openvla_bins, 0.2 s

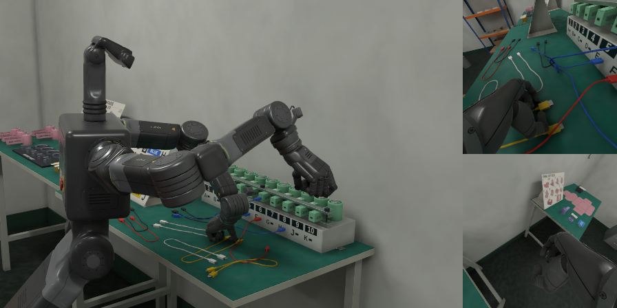R 200 102 1450, 4 86 51, 86 23 -45, 11, tips 17 29 106, 17 66 108, 6 43 74, -10 40 65, -21 39 60. L -17 293 2011, 24 81 53, 79 15 -59, 13, tips 17 -27 106, 17 -67 108, 7 -44 74, -10 -40 66, -21 -39 59. Base. Camera 776, 1 -97 -25

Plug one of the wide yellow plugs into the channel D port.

128 128 128 128 128 128 29 128 128 128 128 128 128 128 128 128 128 128 128 128 128 128 128 128 128 128 128 128 31 128 125 128 128 130 128 128 128 128 128 128 128 128 128 128 128 128 128
